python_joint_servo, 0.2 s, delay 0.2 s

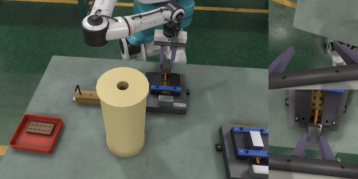R joints 85 32 -93 131 84 -88 126, 292 -88 83, -1 0 -100, -45 -89 0, 34. L joints -20 123 33 104 122 -91 29, 398 362 294, 0 0 -100, 0 -100 0, 128. Torso joints 292. Base. Camera 952 -484 790, -61 22 -76, 34 94 0
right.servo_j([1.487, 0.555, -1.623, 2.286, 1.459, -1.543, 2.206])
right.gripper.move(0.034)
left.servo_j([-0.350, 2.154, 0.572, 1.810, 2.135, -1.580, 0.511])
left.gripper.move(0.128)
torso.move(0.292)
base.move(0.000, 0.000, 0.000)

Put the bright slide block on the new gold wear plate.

right.servo_j([1.492, 0.551, -1.612, 2.267, 1.470, -1.552, 2.245])
right.gripper.move(0.000)
left.servo_j([-0.348, 2.153, 0.571, 1.812, 2.134, -1.580, 0.512])
